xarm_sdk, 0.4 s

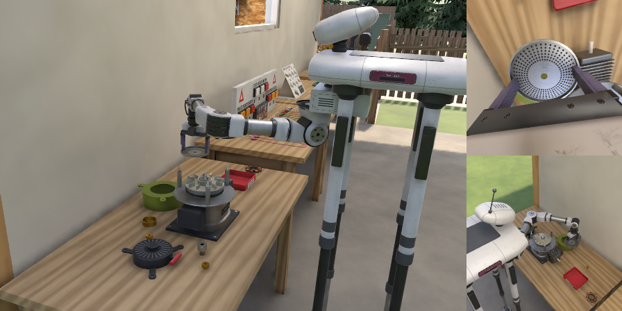R 774 -91 223, 0 0 -100, -100 -1 0, 106. Base. Camera -17 1576 850, 32 -89 -33, -94 -35 3
arm.set_servo_cartesian([774.4, -90.5, 223.1, -179.8, -0.1, -89.6])
arm.set_gripper_position(822)
base.move(0.0, 0.0, 0.0)

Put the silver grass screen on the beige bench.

arm.set_servo_cartesian([819.1, -154.3, 136.8, -179.5, -0.4, -89.6])
arm.set_gripper_position(845)
